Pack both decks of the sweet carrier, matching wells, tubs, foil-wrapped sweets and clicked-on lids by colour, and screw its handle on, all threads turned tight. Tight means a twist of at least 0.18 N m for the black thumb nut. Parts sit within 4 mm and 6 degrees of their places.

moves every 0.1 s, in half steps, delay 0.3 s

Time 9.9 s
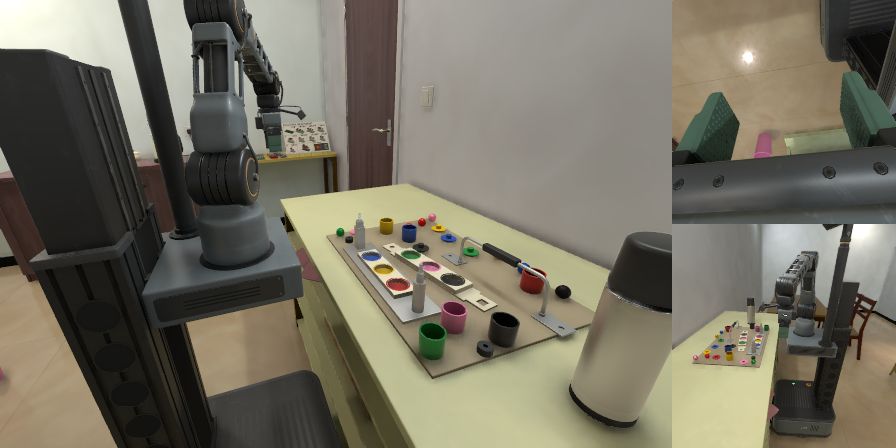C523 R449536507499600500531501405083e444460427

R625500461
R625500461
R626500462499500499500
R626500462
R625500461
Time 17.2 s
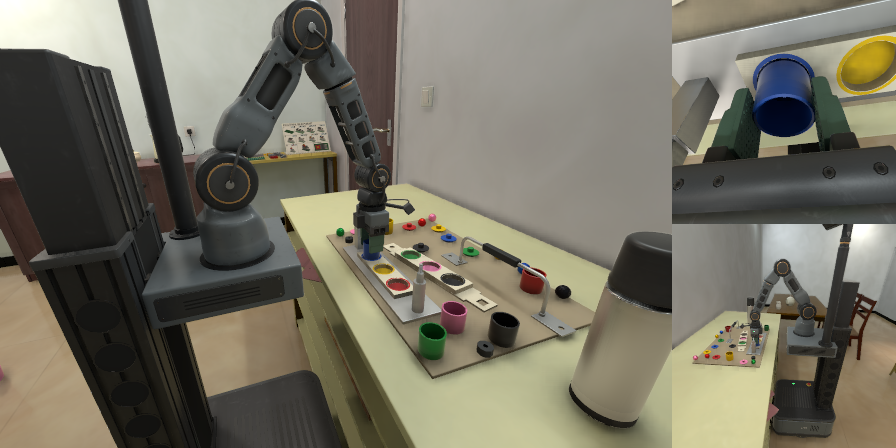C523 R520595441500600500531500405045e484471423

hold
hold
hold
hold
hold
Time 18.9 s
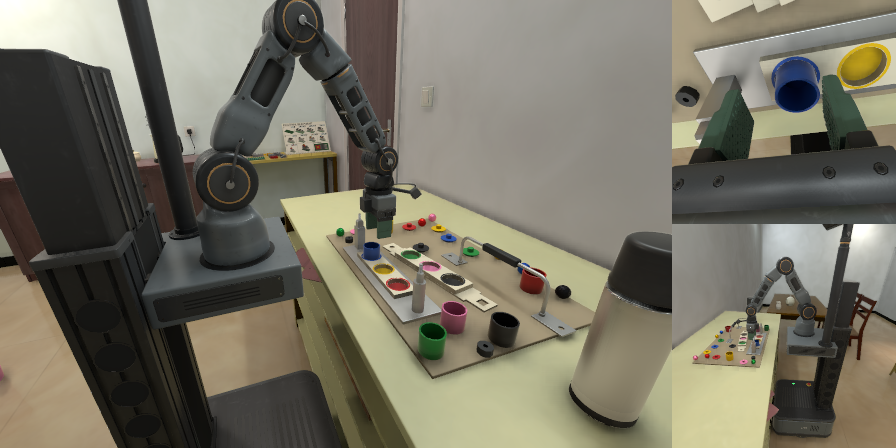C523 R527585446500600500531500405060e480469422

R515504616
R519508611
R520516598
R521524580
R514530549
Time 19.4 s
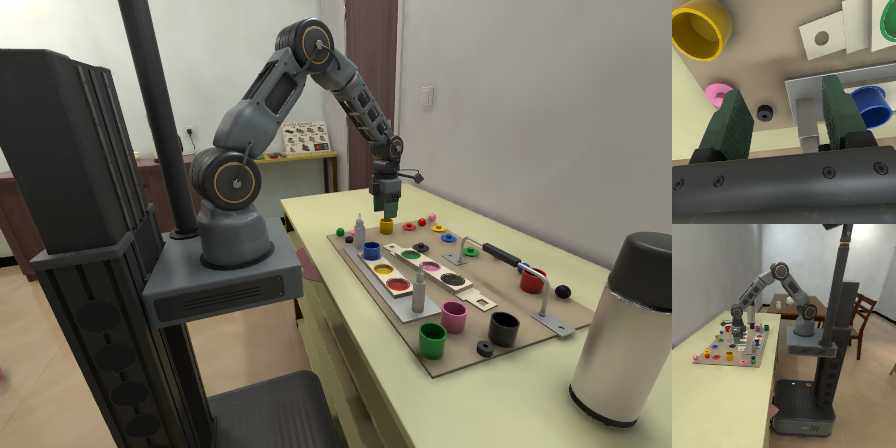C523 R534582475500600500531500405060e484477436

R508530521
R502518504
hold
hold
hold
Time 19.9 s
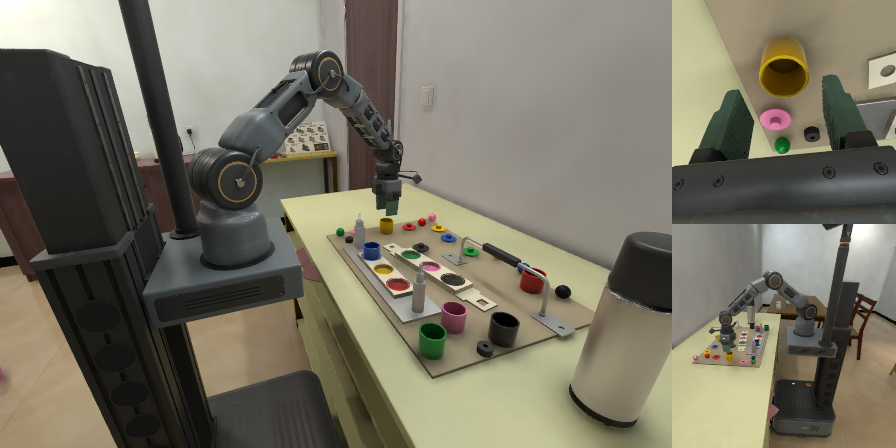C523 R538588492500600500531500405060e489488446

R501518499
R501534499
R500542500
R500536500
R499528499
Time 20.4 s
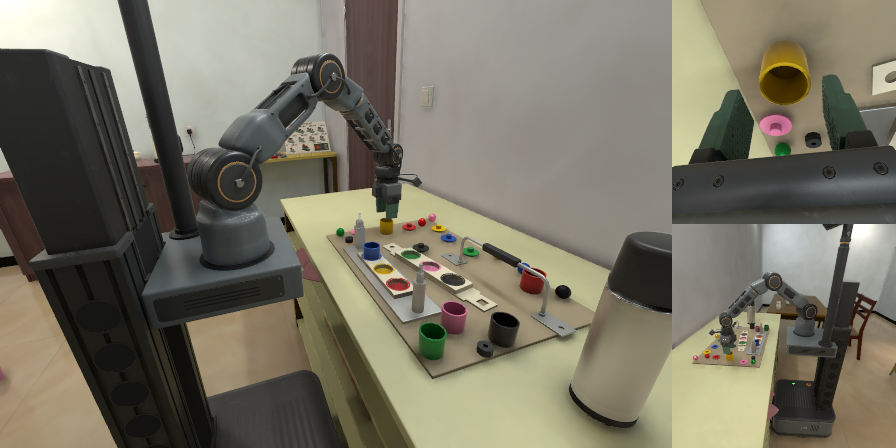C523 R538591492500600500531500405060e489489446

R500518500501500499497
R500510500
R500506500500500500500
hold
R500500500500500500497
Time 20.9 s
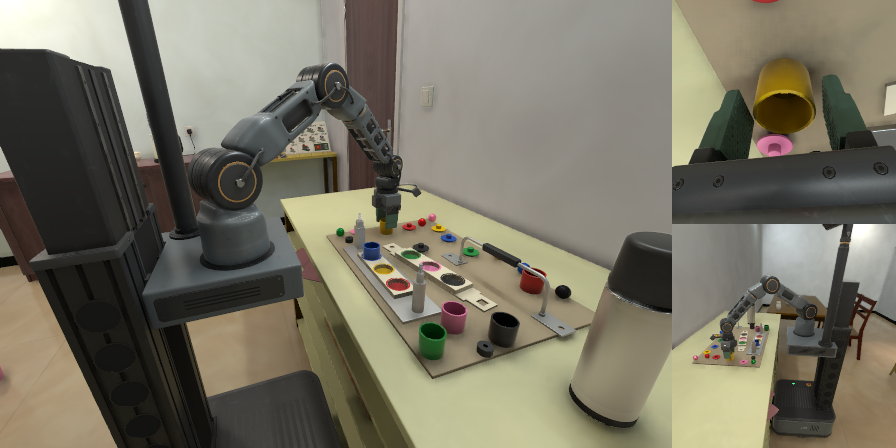C523 R538599492500600501531500405060e491493448

hold
R500500500500500500497
hold
R500500500500500500497
hold
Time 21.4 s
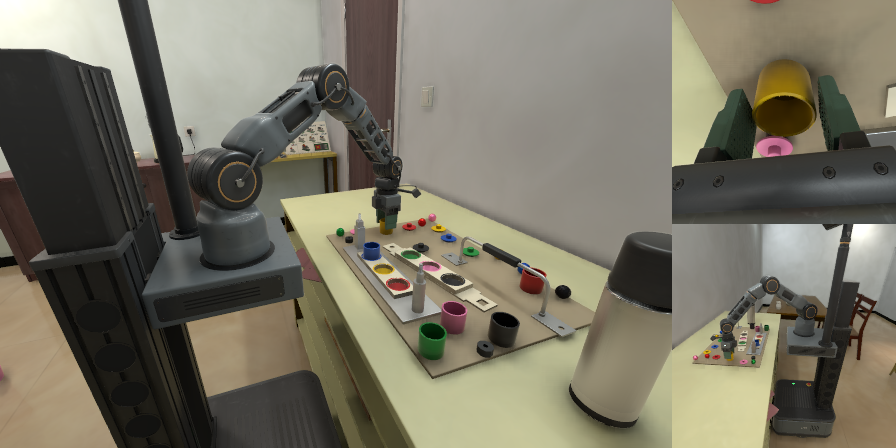C523 R538599492500600500531500405051e492494449

R500498500500500500497
hold
R500496500500500500497
R501480499
R504460490
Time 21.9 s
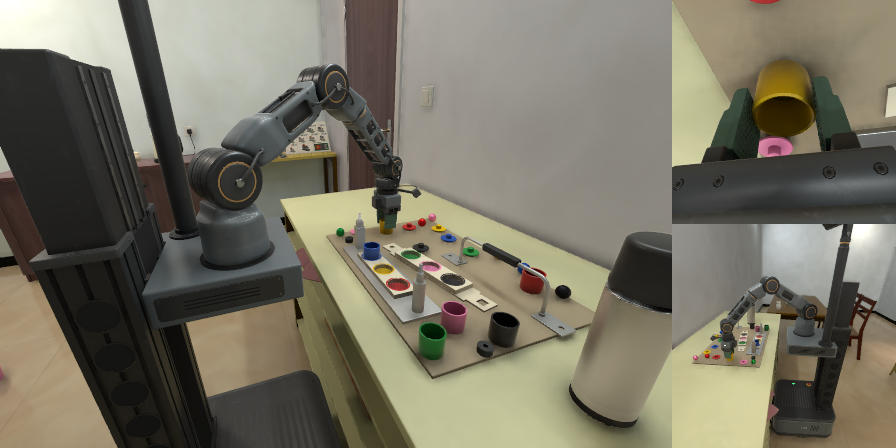C523 R538599492500600500531500405046e492494449

R514448459
R525446424
R530458396
R526472382
R516486372
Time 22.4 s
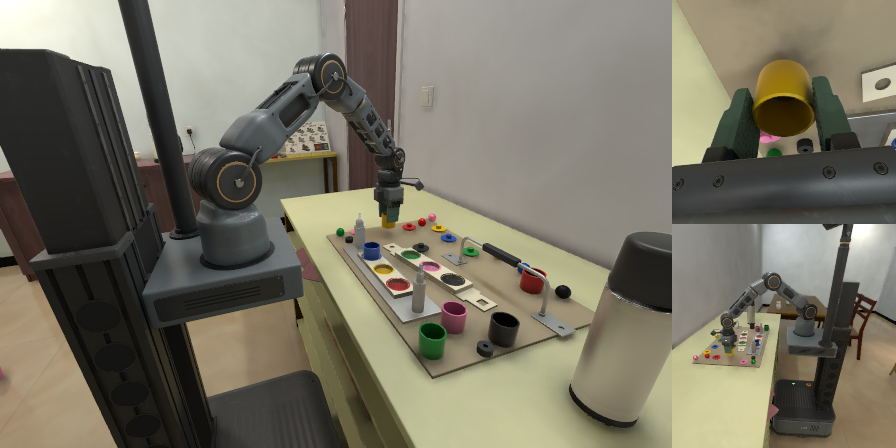C523 R540591486500600500531500405046e490489445

R502492373
R482496373
R462500377
R446506383
R436510393
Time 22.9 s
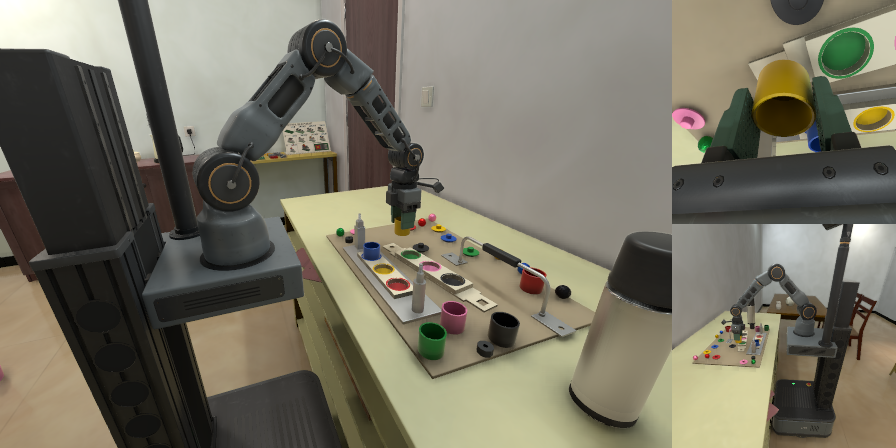C523 R544586455500600501531501405046e490478429

R435514408
R443520427
R463528454
R484532479
R496522496
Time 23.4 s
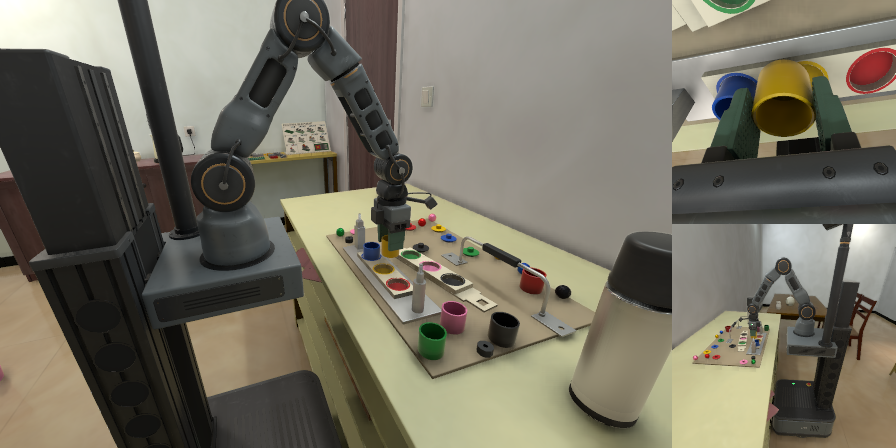C523 R529588427501600501531501405046e483469415

R499508499
hold
hold
hold
R500502500
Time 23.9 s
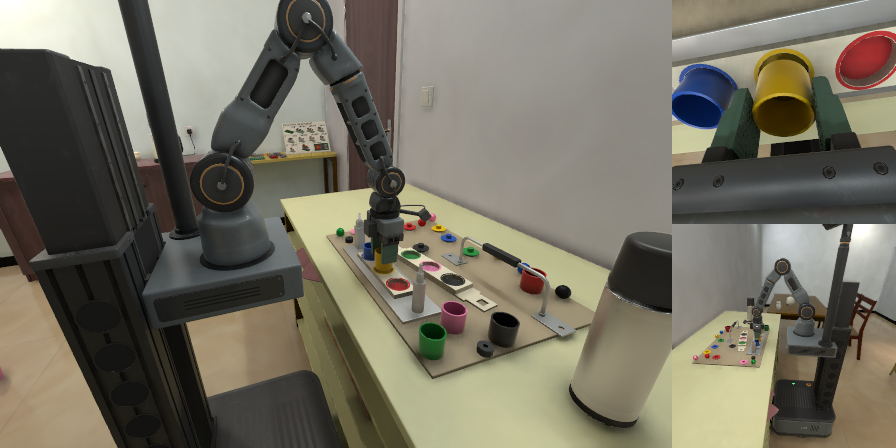C523 R526593423501600500531500405046e485470413

R500506500
R500508500
R500510500
R500512500
R500512500
R500510500
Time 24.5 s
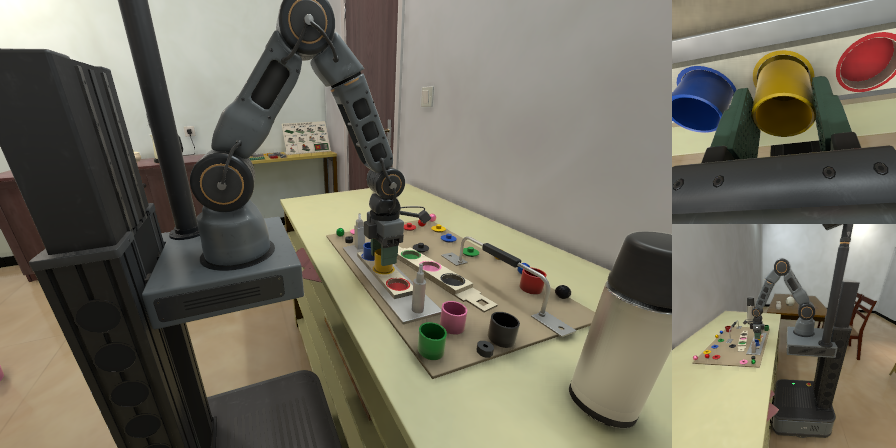C523 R526594423500600500531500405046e486470413

R500510500500500500509
R500508500
hold
hold
hold
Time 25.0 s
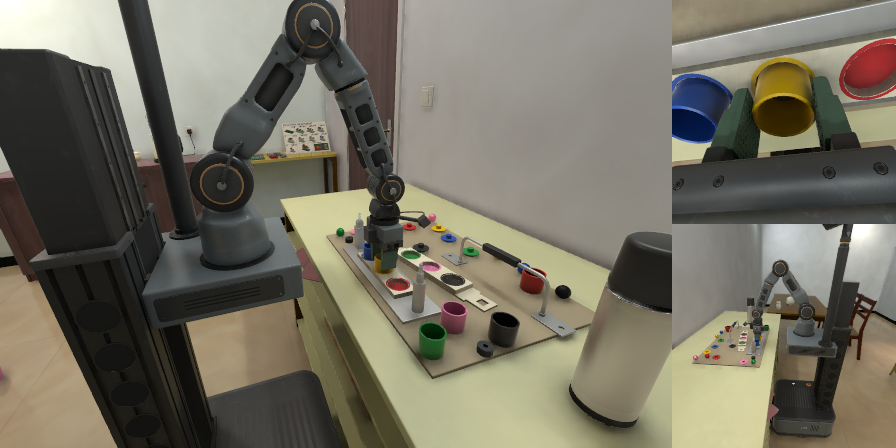C523 R526598423500600500531500405046e488472414

hold
R500482500
R503460500500500500505
R510438498
R524424495501500499500
R556424487503500497500
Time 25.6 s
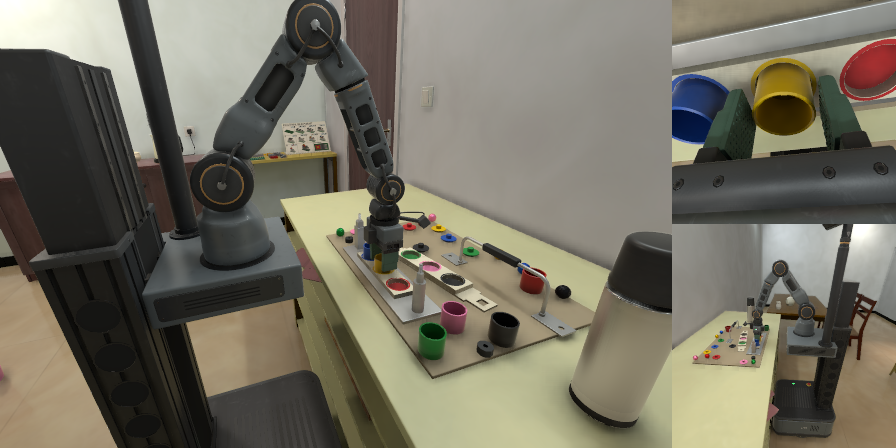C523 R526596423500600500531500405055e488472414

R586434479501500496500
R607454474501500496500
R615470474501500496500
R619484473501500493500
R621494474503500491500
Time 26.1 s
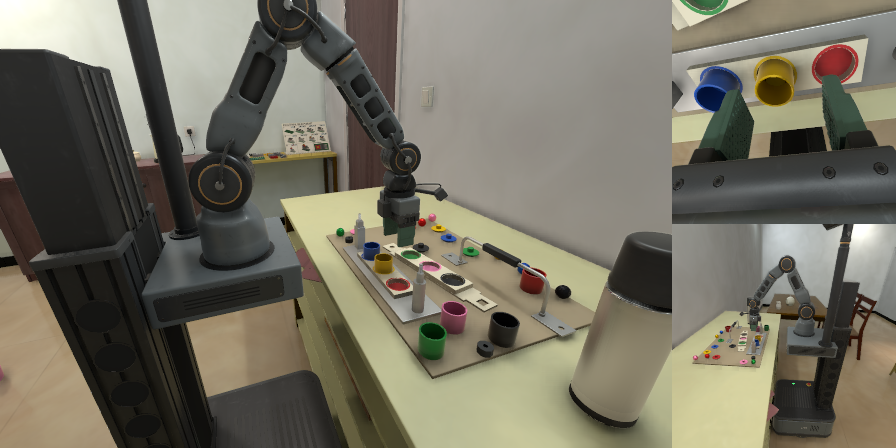C523 R536579420503600501531501405060e480466410

R619500473503500491500
R621502471501500493500
R621506471501500493500
R621510474501500493500
R617518475
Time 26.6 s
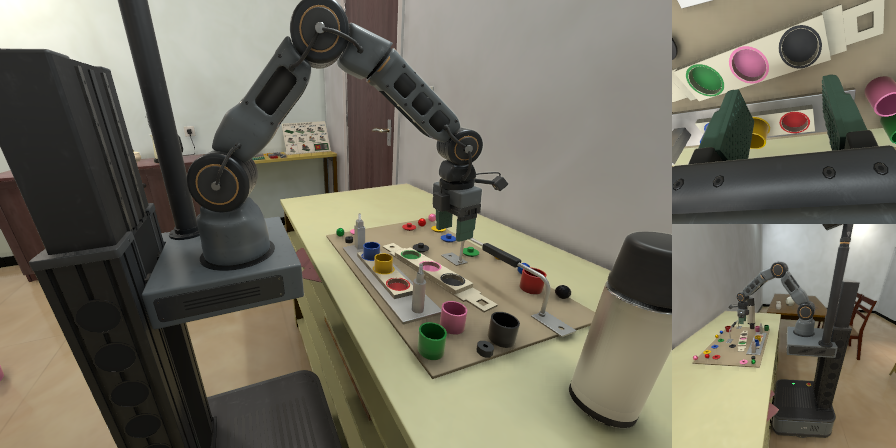C523 R567574413508600503531501405060e495476407

R611526476501502496500
R596542477501502496500
R577554482
R546554492
R520546497
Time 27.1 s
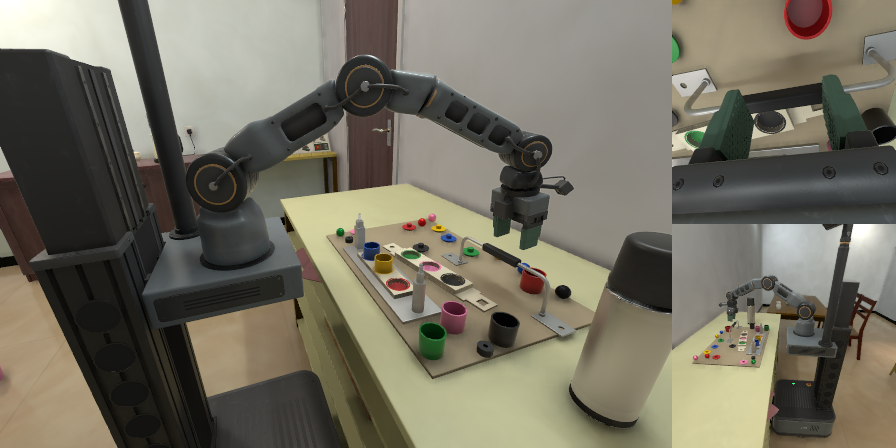C523 R598577406512599505531501405060e513500403

R506528500
hold
hold
hold
hold
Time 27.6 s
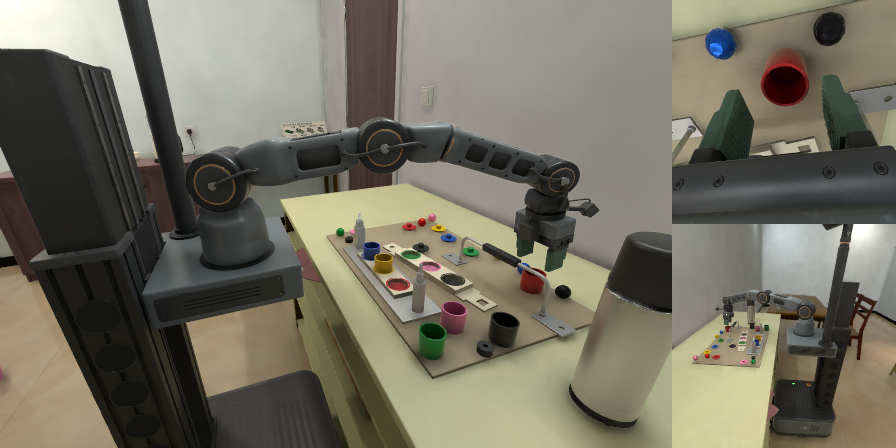C523 R609588403513599505531501405060e520522402

R500518500
R499534501
R499542501
R500536500
R500528500
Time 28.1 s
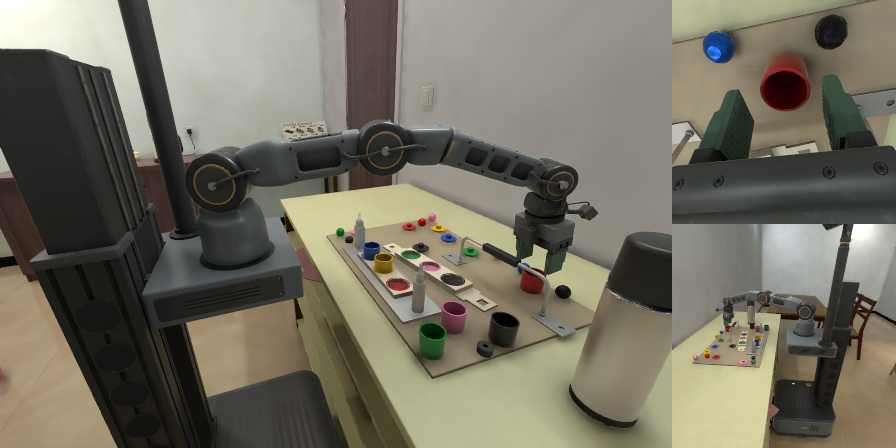C523 R609591404513599505531501405060e520523402

R500520500500500500497
R500510500
R500506500
hold
R500500500500500500497
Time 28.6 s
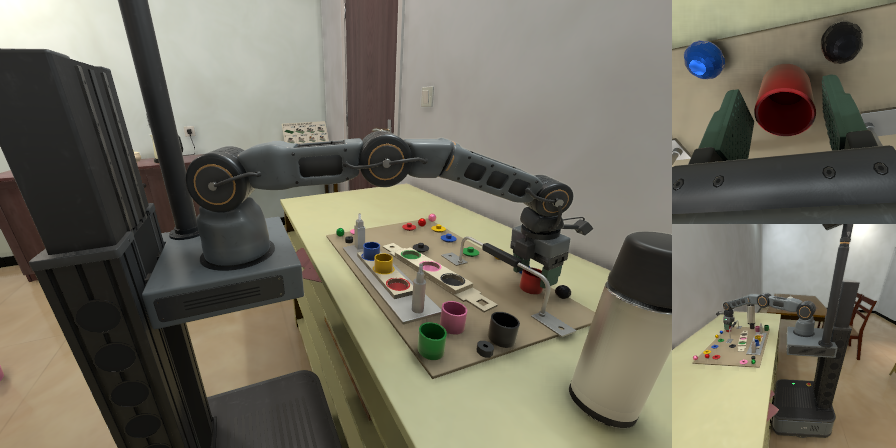C523 R609598404513599505531501405060e521528402

hold
R500500500500500500497
R500500500
R500500500500500500497
hold
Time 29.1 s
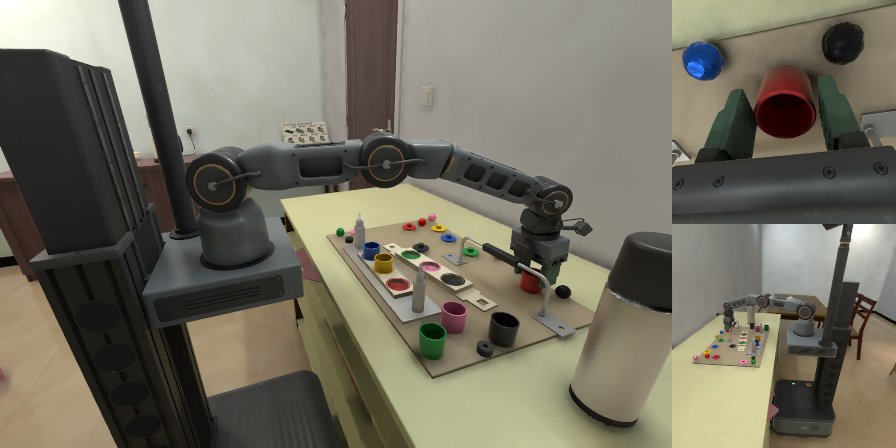C523 R609599404513599505531501405051e521528402

R500500500500500500497
hold
R500496500500498500497
R500480500
R500458500500498500500
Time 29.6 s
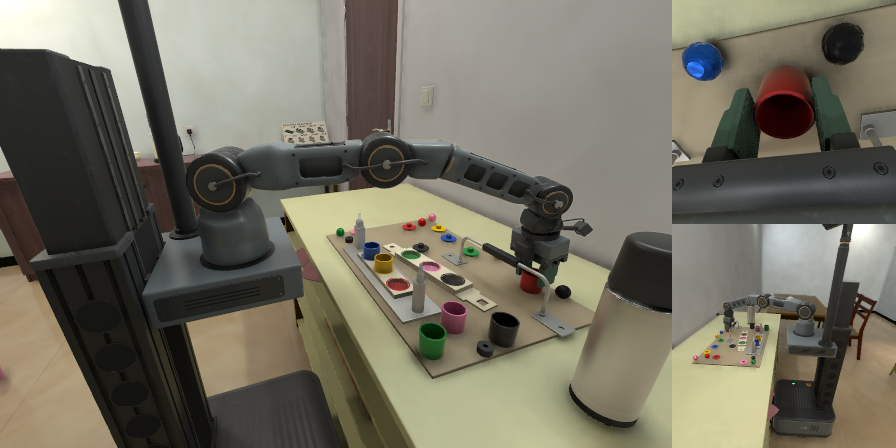C523 R609599404513599505531501405045e521528402

R493428502500492500500
R483404500500484500500
R466390501500476500500
R449392501500472500500
R426406502500468500500
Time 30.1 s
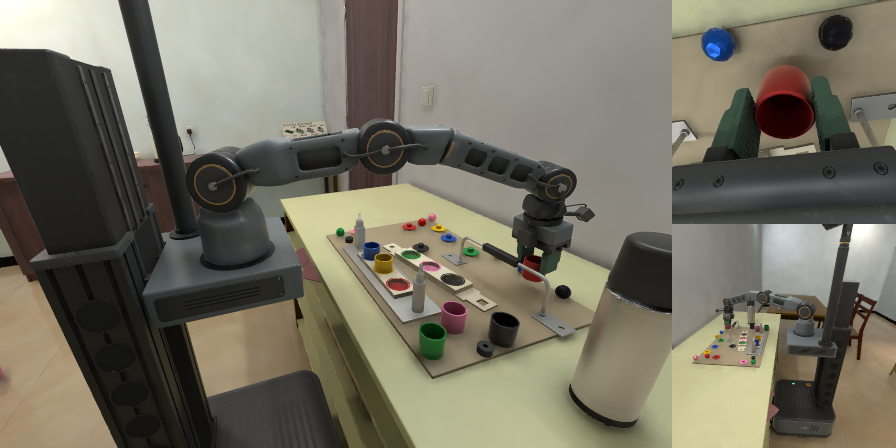C523 R608588404513599505535500406045e520522402

R408422501500466500500
R394444502499464501500
R384462503499462501500
R378482503500462503500
R376494504501462501500
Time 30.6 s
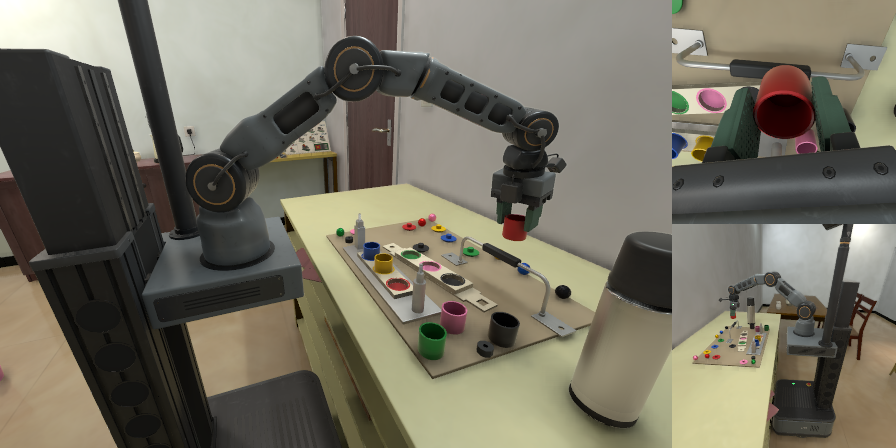C523 R591564404512599509559500419045e507490402

R376508504501464501500
R376518504499466501500
R381534503499468501500
R390550503500470503500
R405572501500476503500
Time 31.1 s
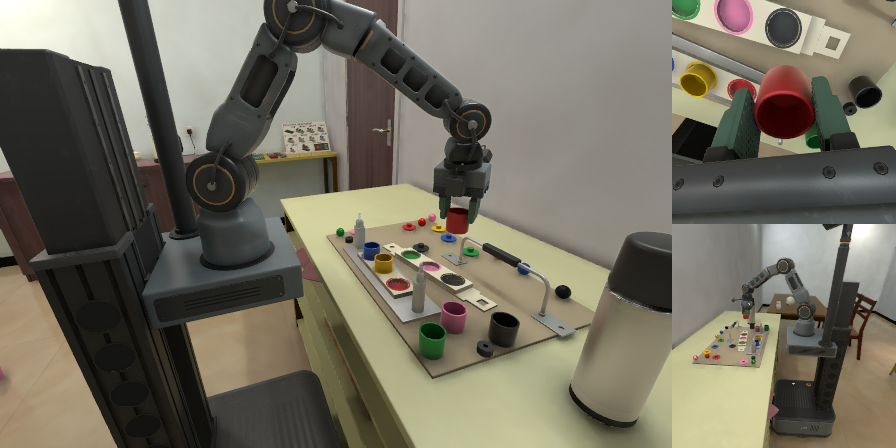C523 R559561405509599512582499443045e485469402

R425590501500482500500
R452598501500490500500
R472592501
R489572500
R496548499
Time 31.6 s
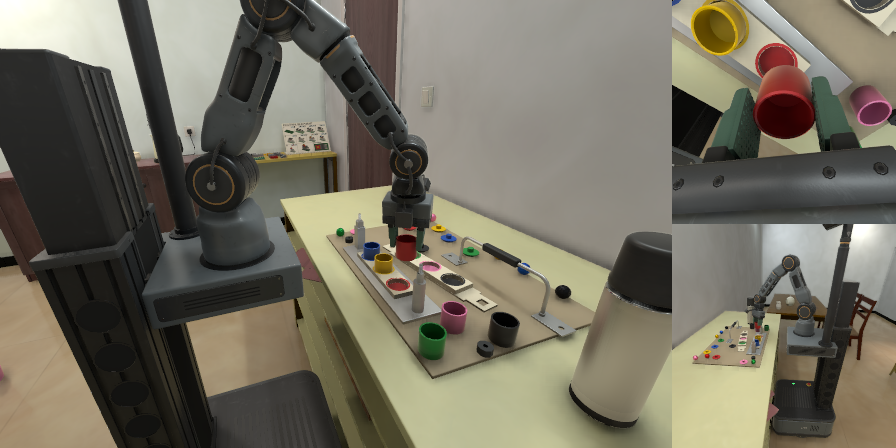C523 R534579406506599513593499462045e476464402

R500522500
R500506500
hold
hold
R500500500
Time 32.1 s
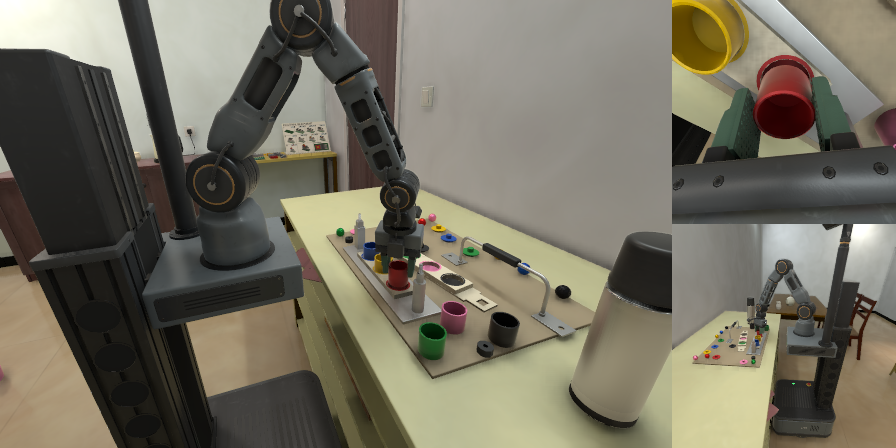C523 R532593406505599513593500463045e487470401

R500504500
R500506500
R503508500
R500510500
R500512500
R500512500
R500510500
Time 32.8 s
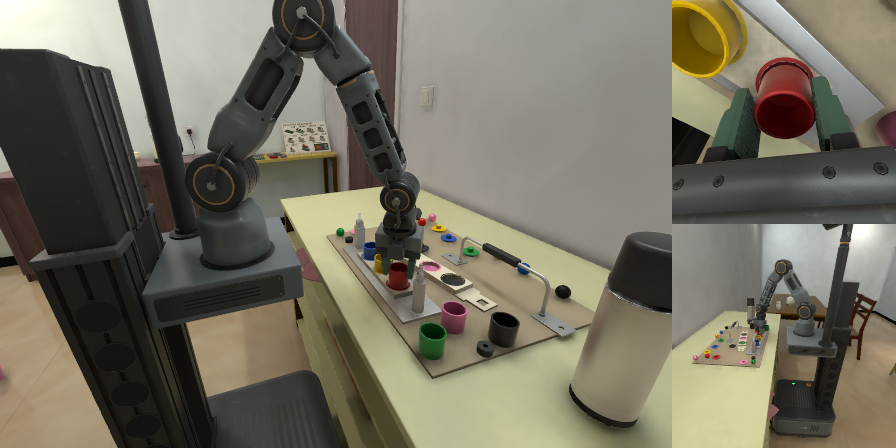C523 R532594406506599513593500463045e488471401

R500508500500500500510
R500504500
hold
hold
hold
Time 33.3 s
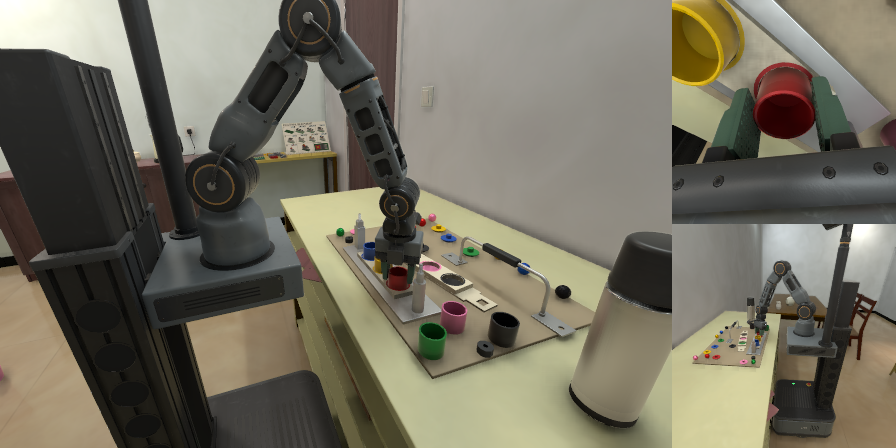C523 R532597406505599513593500463045e490473401

hold
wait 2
R500482500
R503460500500502500497
R514436502503514500500
R530424506504528498500
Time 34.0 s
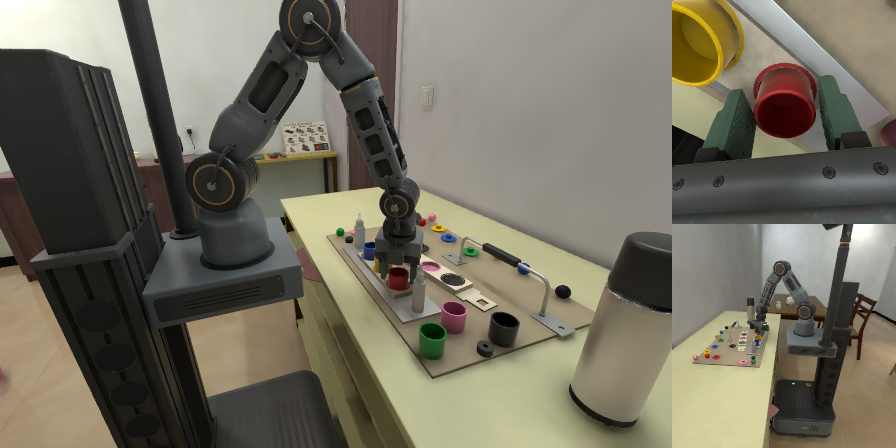C523 R532597406505599513593500463055e490473401

R565428512507546496500
R598444518508562494497
R615464521510574493500
R617478519508578491497
R612488518507580490500
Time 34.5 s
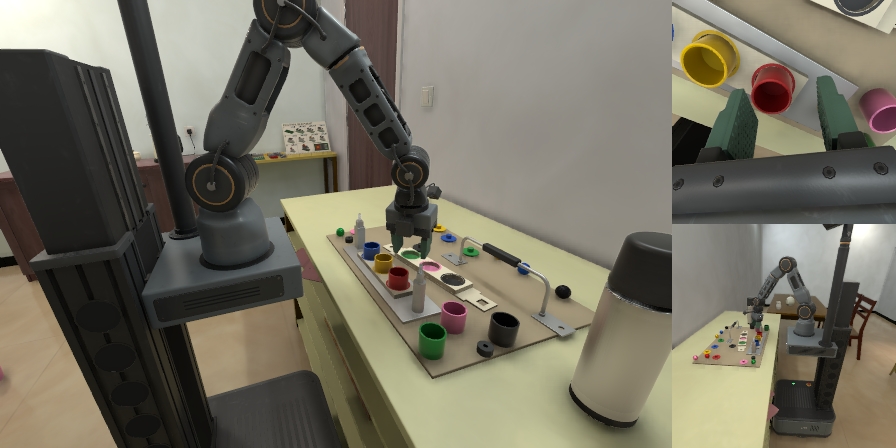C523 R542580408511598515580500441049e481467402

R611496517505580489497
R611500517502580486500
R611502517501580484500
R614506517500580486500
R618510515500578486500
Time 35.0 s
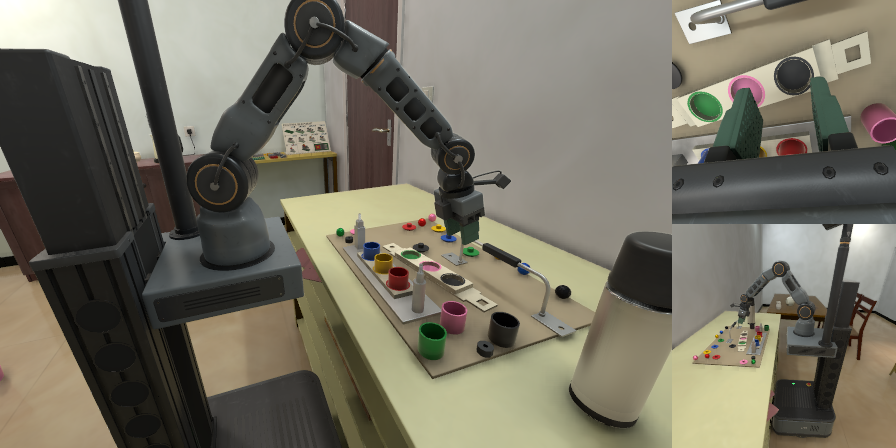C523 R572575412527596507522500403043e491473405

R614520517498566487500
R607528515495554490500
R592542513496536493500
R577562512498518496500
R551566507
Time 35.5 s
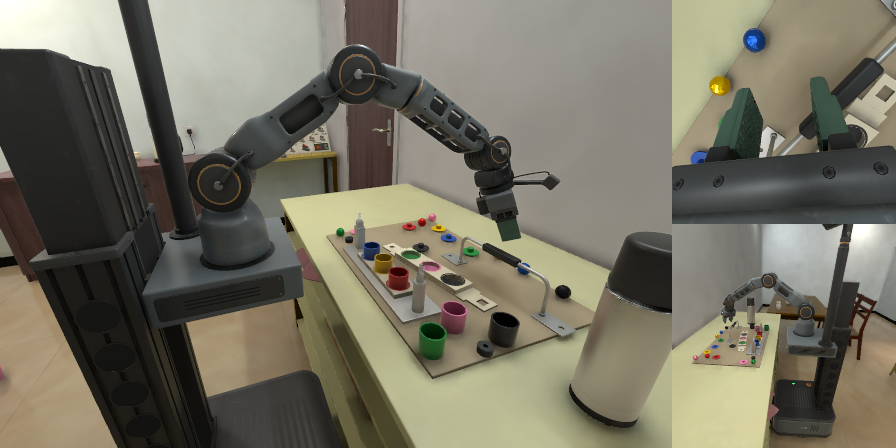C523 R601578417535592484458501409043e507491412

R524558504
R507536501
hold
hold
hold
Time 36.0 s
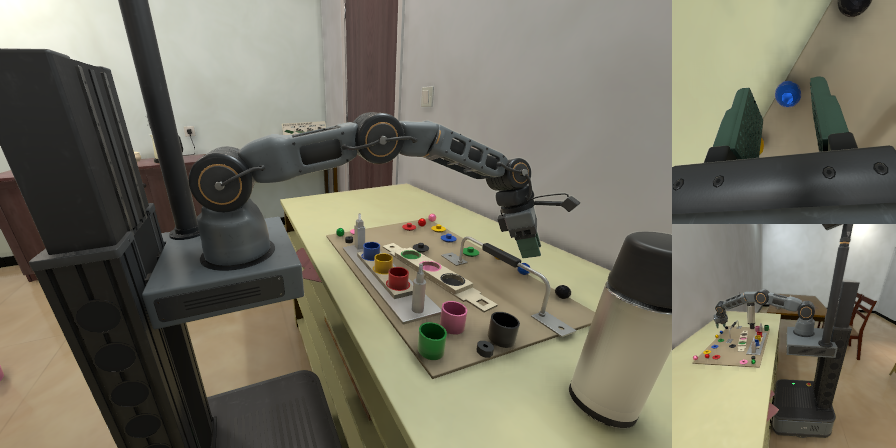C523 R615591419534592479447500415043e519519416

R500518500
R500534500
R499542499
R500536500
R500530500
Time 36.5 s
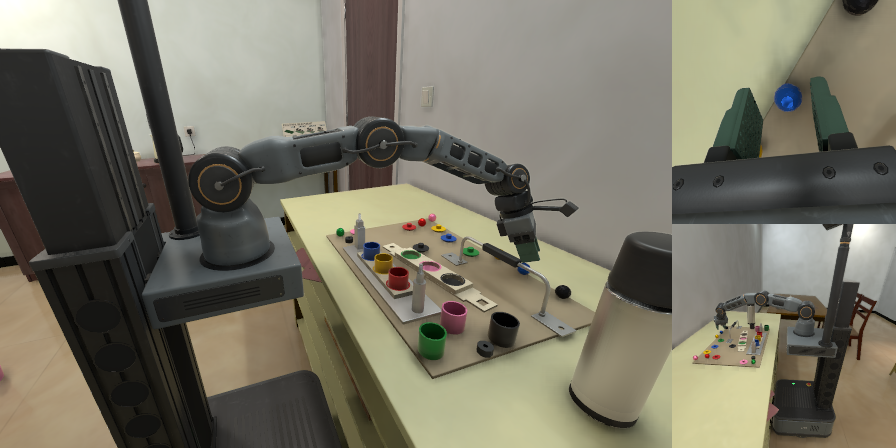C523 R615595419535591479447501415043e519522416

R500522500500500500497
R500510500499500499496
hold
R500502500500500500497
hold
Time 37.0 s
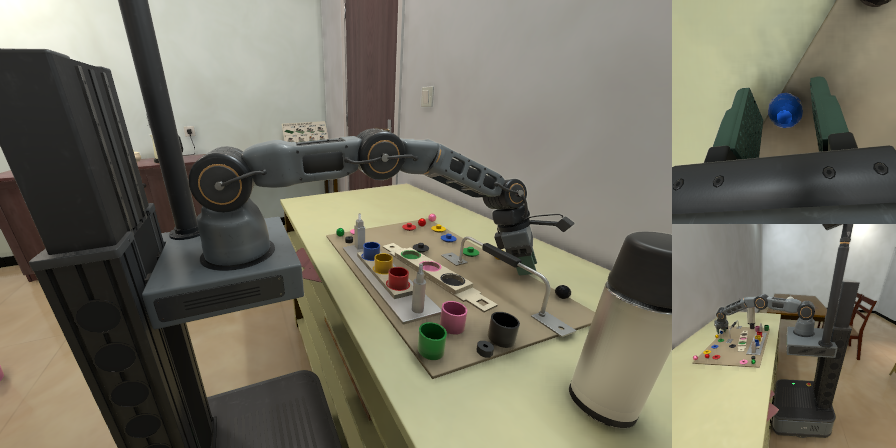C523 R615602419535591479447500415041e520528416

R499502499500500500497
hold
R500500500500500500497
hold
R500500500500500500497
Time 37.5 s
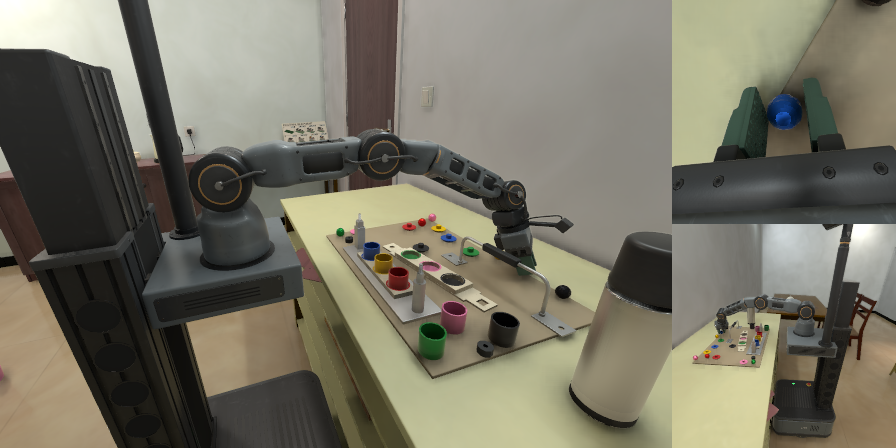C523 R615603419535591479447500415033e520528416

hold
hold
R500480500
R497458503
R485426508
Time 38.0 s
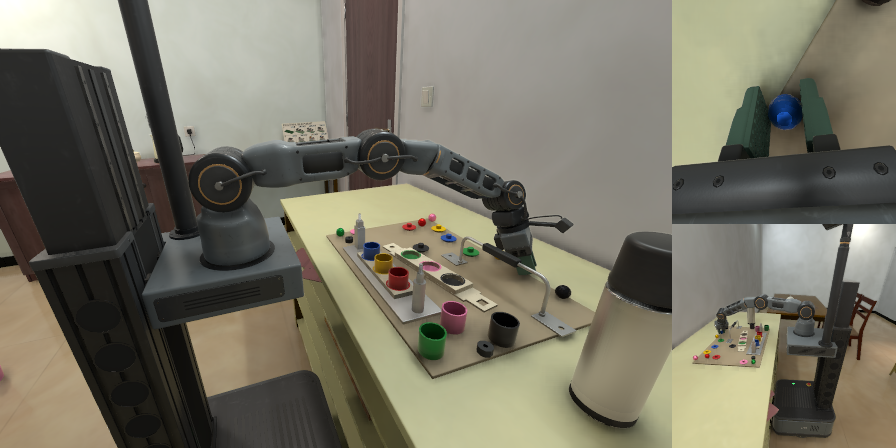C523 R615603419535591479447500415028e520528416

R466410515
R443408526
R419426536
R399448543
R390464544
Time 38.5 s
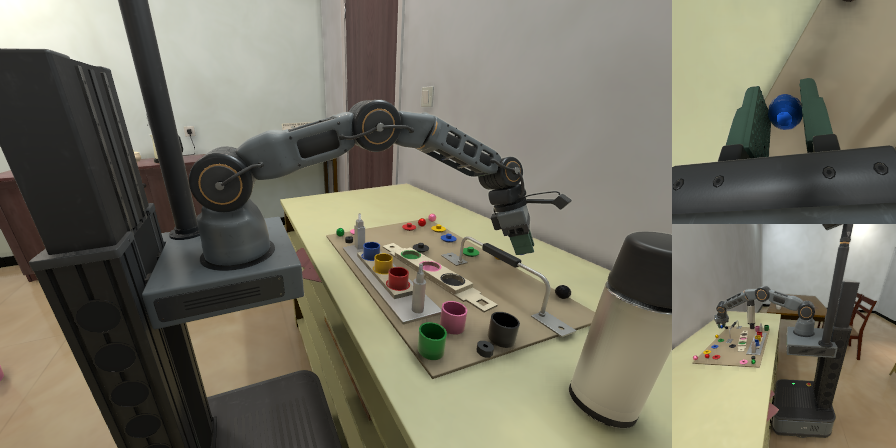C523 R611587421535591479447501415028e517514417

R382480543500502503500
R382490540
R379496535
R378500530
R376502523
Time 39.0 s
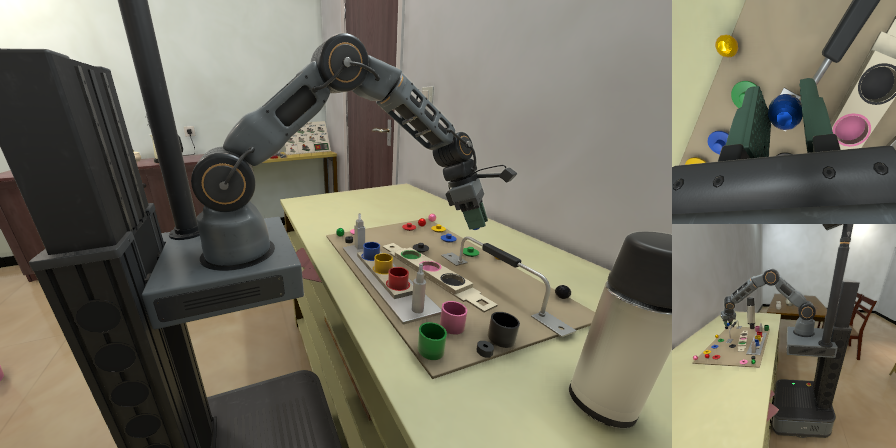C523 R583576432535591478447500415028e501485421

R376504521
R376506515
R374510511
R379520506
R386530505
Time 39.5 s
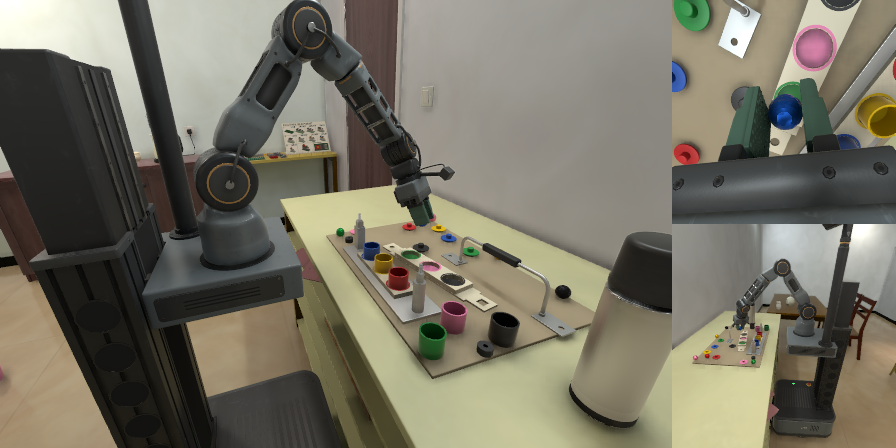C523 R551576438535591478447500416028e484471423

R412544503
R443554502
R473550502
R492536500
R497518500
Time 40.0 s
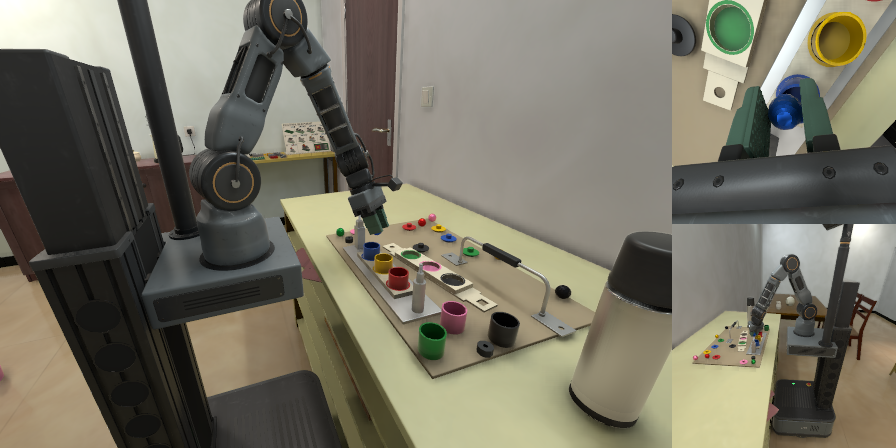C523 R524583440535591478446500416028e472465424

hold
R500500500
hold
hold
hold
R500502500500498500509
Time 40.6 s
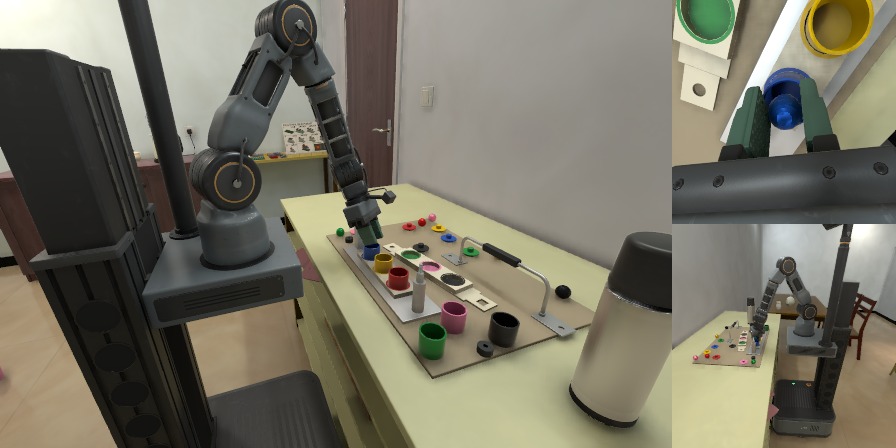C523 R522590440534591478446500416028e476468428

hold
hold
R501500499
hold
hold
hold
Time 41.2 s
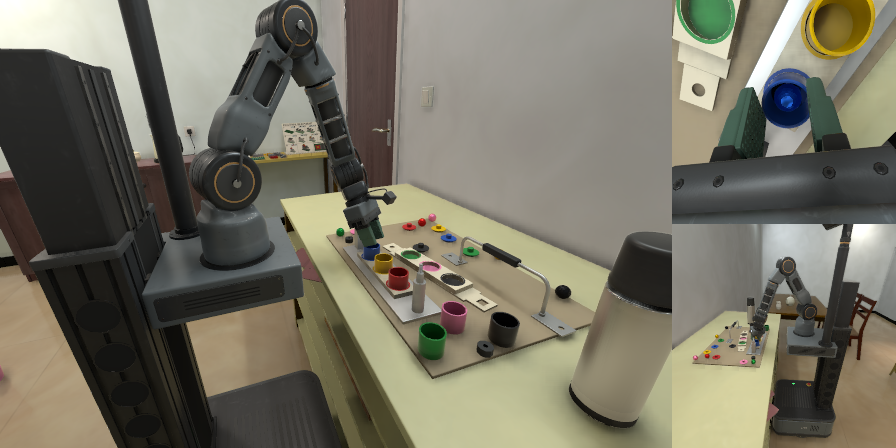C523 R522590440535591478447500415037e476468428

hold
R504484501500500500504
R516468504501498501500
R548464510501494501500
R584470516501492501500
R610478521502488504500
R619484522503486506500
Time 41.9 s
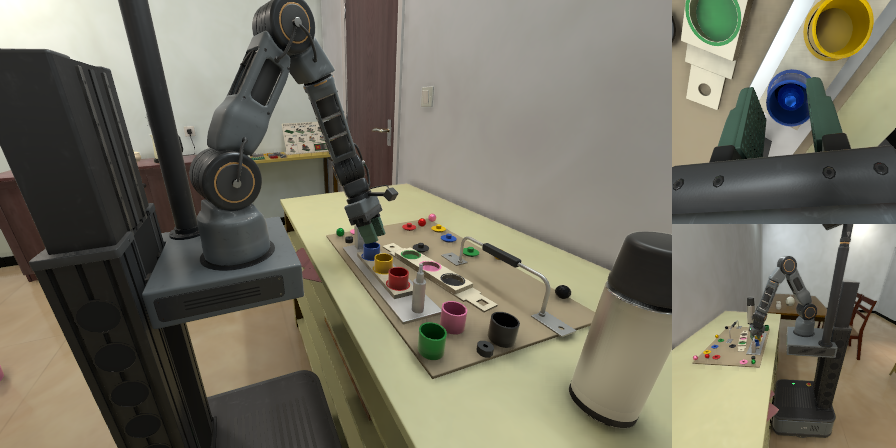C523 R523587440534592479448500415037e474467426

R625492519503482506500
R628496513503480506500
R628500508503480506500
R627500502503480506500
R629504495502482507500
